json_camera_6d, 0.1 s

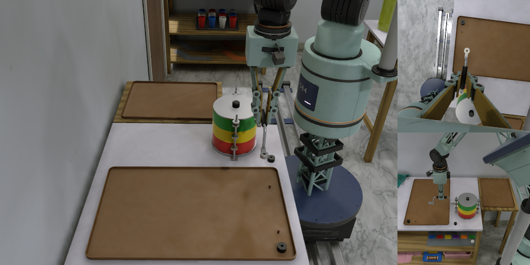R 180 -50 1119, 0 82 57, -100 -1 3, 14. Base. Camera 867, 0 -81 -59
{"arm": {"position": [0.180, -0.050, 1.119], "rotation": [-0.029, 0.571, -0.820, -1.000, -0.014, 0.026], "gripper": 0.014}, "base": [0.000, 0.000, 0.000]}

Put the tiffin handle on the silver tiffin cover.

{"arm": {"position": [0.165, -0.094, 1.143], "rotation": [-0.037, 0.592, -0.805, -0.999, -0.020, 0.032], "gripper": 0.000}, "base": [0.000, 0.000, 0.000]}
